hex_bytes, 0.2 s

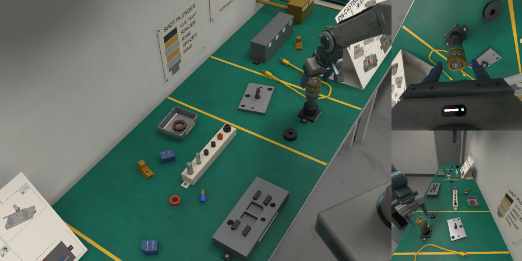R 318 961 1134, -11 95 31, -94 0 -34, 72. Base. Camera 1117, -6 72 70, 100 8 0

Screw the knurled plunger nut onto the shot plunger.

7F08007D3800800800574800800800
